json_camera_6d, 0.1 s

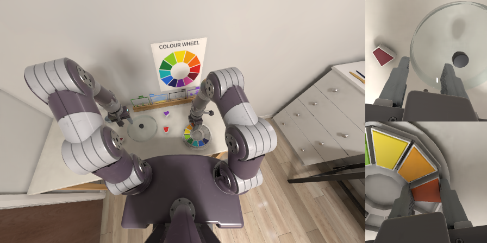R 81 23 821, -1 49 87, -28 -84 47, 38. L -337 8 731, 0 49 87, 95 -28 16, 46. Base. Head 0 60. Camera 1560, 0 -50 -87
{"right": {"position": [0.081, 0.023, 0.821], "rotation": [-0.960, 0.242, -0.143, -0.281, -0.836, 0.471], "gripper": 0.038}, "left": {"position": [-0.337, 0.008, 0.731], "rotation": [-0.320, -0.825, 0.465, 0.947, -0.279, 0.158], "gripper": 0.046}, "base": [0.000, 0.000, 0.000], "head": [-0.001, 1.051]}

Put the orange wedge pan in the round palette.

{"right": {"position": [0.082, 0.025, 0.824], "rotation": [-0.960, 0.246, -0.135, -0.281, -0.834, 0.474], "gripper": 0.053}, "left": {"position": [-0.337, 0.008, 0.731], "rotation": [-0.320, -0.825, 0.465, 0.947, -0.278, 0.159], "gripper": 0.046}, "base": [0.000, 0.000, 0.000], "head": [-0.001, 1.050]}
